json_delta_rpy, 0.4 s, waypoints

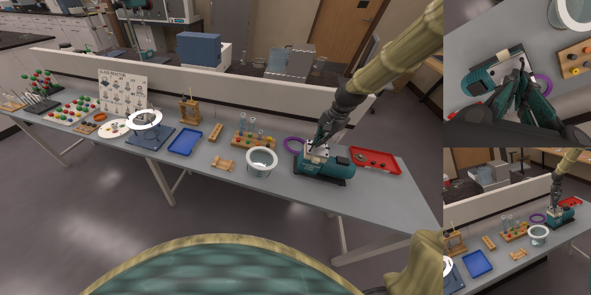R 642 -431 204, 6 -2 -100, 87 49 5, 4. Base. Head 0 46. Camera 131 -1 691, 70 0 -72, 0 -100 0

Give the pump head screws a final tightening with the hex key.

{"arm": {"position": {"x": -23.1, "y": -4.4, "z": -0.3}, "rotation": {"roll": -0.2, "pitch": 0.3, "yaw": -35.5}, "grip": 0.00}}
